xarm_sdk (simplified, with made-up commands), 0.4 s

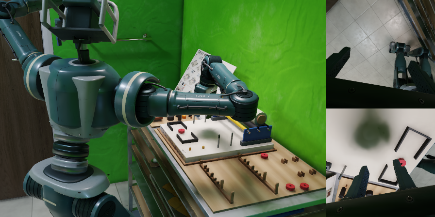R 383 -288 133, -2 14 -99, -100 8 3, 46. L 356 412 328, 0 0 -100, 0 -100 0, 110. Base. Camera -768 -771 640, 80 46 -37, 51 -86 3
right.set_servo_cartesian([383.4, -288.3, 132.7, 178.0, 8.0, -94.6])
right.set_gripper_position(357)
left.set_servo_cartesian([356.5, 411.8, 327.7, 180.0, 0.0, 0.0])
left.set_gripper_position(850)
base.move(0.0, 0.0, 0.0)

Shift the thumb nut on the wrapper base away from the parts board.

right.set_servo_cartesian([339.7, -239.7, 101.1, 179.7, 11.7, -82.3])
right.set_gripper_position(299)
left.set_servo_cartesian([356.4, 412.0, 327.8, 180.0, 0.0, 0.0])
